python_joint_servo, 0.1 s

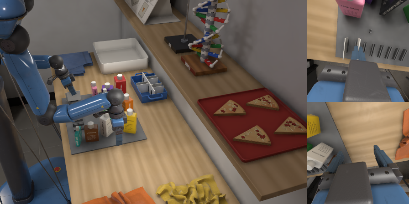R joints 13 4 110 0 -115 -13, 438 -299 152, 0 0 -100, 0 -100 0, 94. L joints -19 -39 133 -7 -78 23, 261 181 101, 30 2 -95, 6 -100 0, 2. Torso joints 732. Base. Camera 282 -1353 1133, 24 77 -59, 96 -27 4
right.servo_j([0.227, 0.074, 1.925, 0.000, -1.999, -0.228])
right.gripper.move(0.094)
left.servo_j([-0.325, -0.677, 2.314, -0.115, -1.356, 0.394])
left.gripper.move(0.002)
torso.move(0.732)
base.move(0.000, 0.000, 0.000)

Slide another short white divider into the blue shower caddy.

right.servo_j([0.227, 0.076, 1.921, 0.000, -1.998, -0.228])
left.servo_j([-0.351, -0.562, 2.357, -0.123, -1.525, 0.409])
left.gripper.move(0.000)
